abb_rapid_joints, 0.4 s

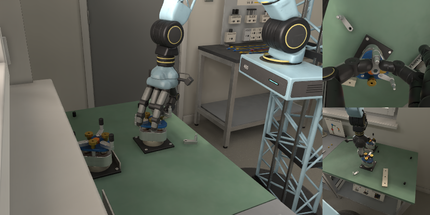R joints -1 29 13 126 -11 25 -19, 571 121 138, 2 3 -100, 74 67 4, 10, tips 0 -19 157, 30 94 176, 0 15 159, -30 94 176. Torso joints 480. Base. Camera 792 1020 562, -21 -89 -40, -98 22 2
MoveAbsJ [-1.2,28.9,13.2,125.5,-11.3,25.0,-19.1], vmax, fine, tool0;
g_MoveTo 10.4;
Set_thumb [0.0,-18.9,156.7];
Set_index [30.3,94.3,176.2];
Set_middle [0.0,14.9,159.2];
Set_ring [-30.3,94.3,175.9];
Set_torso [480.1];
Set_base [0.0,0.0,0.0];

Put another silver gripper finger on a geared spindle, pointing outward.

MoveAbsJ [0.0,29.5,13.4,125.7,-12.0,24.8,-21.1], vmax, fine, tool0;
g_MoveTo 0.0;
Set_thumb [0.0,-8.5,150.9];
Set_index [30.3,94.3,176.3];
Set_middle [0.0,-4.0,148.8];
Set_ring [-30.3,94.4,175.8];
